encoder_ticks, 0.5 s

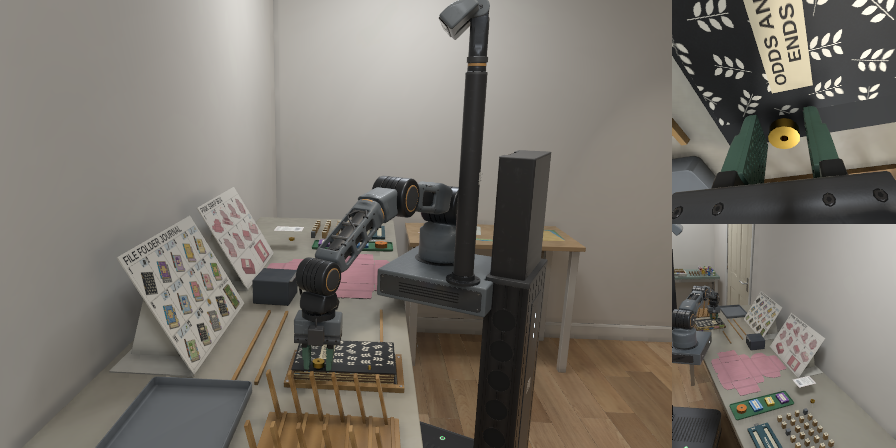R joints -86 71 46 0 63 151, 101 621 49, 0 -1 -100, -91 -42 0, 36. Torso joints 576. Base. Camera -454 1479 581, 50 -84 -22, -86 -52 1
1067,2856,2572,2046,2768,3769,36,576,0,0,2048

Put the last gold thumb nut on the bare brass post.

1085,2747,2720,2045,2727,3684,36,576,0,0,2048
